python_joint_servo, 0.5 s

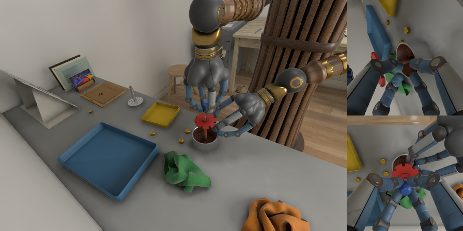R joints -44 32 38 72 -19 -98 -47, 699 -3 194, 0 0 -100, 57 82 0, 18, tips 0 -19 178, 19 0 178, 0 19 178, -19 0 178. L joints 68 29 -118 83 4 -16 71, 664 28 86, 67 -49 -56, -74 -34 -58, 26, tips 0 26 181, 19 0 179, 0 -19 179, -23 5 180. Torso joints 624. Camera 1059 283 564, -46 -60 -66, -73 68 -12
right.servo_j([-0.771, 0.557, 0.662, 1.263, -0.332, -1.711, -0.828])
right.gripper.move(0.018)
right.move_thumb(0.000, -0.019, 0.178)
right.move_index(0.019, 0.000, 0.178)
right.move_middle(0.000, 0.019, 0.178)
right.move_ring(-0.019, 0.000, 0.178)
left.servo_j([1.189, 0.500, -2.059, 1.446, 0.072, -0.285, 1.242])
left.gripper.move(0.026)
left.move_thumb(0.000, 0.026, 0.181)
left.move_index(0.019, 0.000, 0.179)
left.move_middle(0.000, -0.019, 0.179)
left.move_ring(-0.023, 0.005, 0.180)
torso.move(0.624)

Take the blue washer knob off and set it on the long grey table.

right.servo_j([-0.775, 0.405, 0.685, 1.477, -0.256, -1.791, -0.892])
right.gripper.move(0.003)
right.move_thumb(0.000, 0.003, 0.164)
right.move_index(-0.015, 0.001, 0.155)
right.move_middle(-0.001, -0.016, 0.153)
right.move_ring(0.016, 0.000, 0.153)
left.servo_j([1.193, 0.502, -2.066, 1.457, 0.075, -0.301, 1.241])
left.gripper.move(0.000)
left.move_thumb(0.000, 0.008, 0.172)
left.move_index(0.000, 0.000, 0.168)
left.move_middle(0.000, 0.000, 0.169)
left.move_ring(-0.003, 0.001, 0.169)
